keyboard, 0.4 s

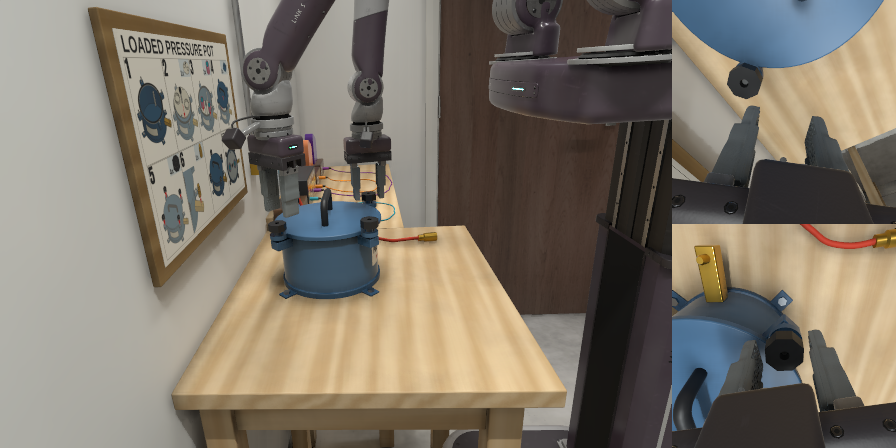R 55 267 924, -1 100 0, 99 1 12, 43. L -110 222 719, -1 100 1, 70 2 -72, 43. Base. Camera 1243, -2 34 94, 100 7 0

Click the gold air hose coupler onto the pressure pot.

R> d3 r54 w1 q13 l3 L> d20 f2 s50 q17
